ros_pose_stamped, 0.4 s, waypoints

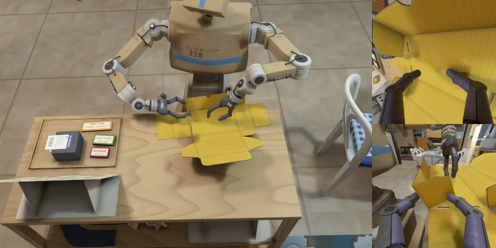R 384 -92 884, -16 96 -24, 99 17 0, 56, tips 0 -38 146, 0 35 146. L 422 54 876, 15 -55 -82, -20 79 -57, 53, tips 0 34 145, 0 -36 147. Base. Camera 1399 57 2163, -58 -9 -81, -10 99 -4
right_pose: {position: {x: 0.3843, y: -0.0925, z: 0.8838}, orientation: {x: -0.510, y: -0.601, z: -0.396, w: 0.471}}
right_gripper: {position: 0.0560}
right_thumb: {thumb_x: 0.0000, thumb_y: -0.0377, thumb_z: 0.1465}
right_index: {index_x: 0.0000, index_y: 0.0348, index_z: 0.1463}
left_pose: {position: {x: 0.4221, y: 0.0545, z: 0.8759}, orientation: {x: -0.120, y: 0.946, z: -0.298, w: 0.042}}
left_gripper: {position: 0.0527}
left_thumb: {thumb_x: 0.0000, thumb_y: 0.0336, thumb_z: 0.1453}
left_index: {index_x: 0.0000, index_y: -0.0357, index_z: 0.1471}
base: {forward: 0.0000, left: 0.0000, turn_left: 0.000}

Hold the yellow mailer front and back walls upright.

right_pose: {position: {x: 0.4381, y: -0.1423, z: 0.8727}, orientation: {x: -0.498, y: -0.611, z: -0.389, w: 0.476}}
right_gripper: {position: 0.0556}
right_thumb: {thumb_x: 0.0000, thumb_y: -0.0363, thumb_z: 0.1463}
right_index: {index_x: 0.0000, index_y: 0.0351, index_z: 0.1460}
left_pose: {position: {x: 0.4211, y: 0.0561, z: 0.8686}, orientation: {x: -0.120, y: 0.946, z: -0.299, w: 0.038}}
left_gripper: {position: 0.0719}
left_thumb: {thumb_x: 0.0000, thumb_y: 0.0530, thumb_z: 0.1462}
left_index: {index_x: 0.0000, index_y: -0.0357, index_z: 0.1467}
base: {forward: -0.0002, left: 0.0000, turn_left: 0.000}
